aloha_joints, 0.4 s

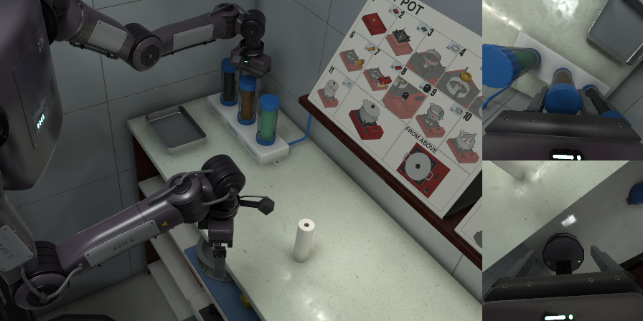R joints 8 -4 -27 98 -1 -107 28, 442 -30 175, 0 0 -100, 0 -100 0, 110. L joints 36 31 32 42 -50 -87 -117, 515 581 155, 0 0 -100, -84 55 0, 57. Torso joints 892. Base. Camera 437 -746 1082, 4 74 -67, 100 -1 5
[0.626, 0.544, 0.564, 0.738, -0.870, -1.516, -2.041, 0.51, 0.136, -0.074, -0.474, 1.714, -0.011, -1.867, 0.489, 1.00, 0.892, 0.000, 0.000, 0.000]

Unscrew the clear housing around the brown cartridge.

[0.614, 0.521, 0.580, 0.771, -0.791, -1.537, -1.916, 0.42, 0.138, -0.075, -0.473, 1.712, -0.011, -1.867, 0.489, 1.00, 0.891, 0.000, 0.000, 0.000]
